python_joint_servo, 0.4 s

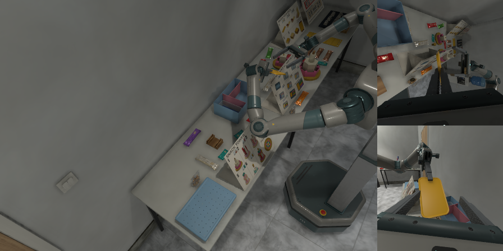R joints 104 51 -129 109 -135 -24 42, 633 -92 395, 30 93 -20, 95 -32 -6, 128. L joints 59 37 -43 102 -79 72 59, 624 57 408, 5 -83 -55, 8 -55 83, 5. Torso joints 806. Base. Camera -71 1330 1560, 51 -40 -76, -70 -71 -10
right.servo_j([1.821, 0.889, -2.252, 1.909, -2.350, -0.413, 0.729])
right.gripper.move(0.128)
left.servo_j([1.029, 0.643, -0.750, 1.780, -1.381, 1.264, 1.029])
left.gripper.move(0.005)
torso.move(0.806)
base.move(0.000, 0.000, 0.000)

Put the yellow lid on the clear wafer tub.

right.servo_j([1.599, 0.991, -1.927, 2.039, -2.180, -0.074, 0.504])
left.servo_j([1.077, 0.656, -0.779, 1.745, -1.430, 1.287, 1.131])
left.gripper.move(0.000)
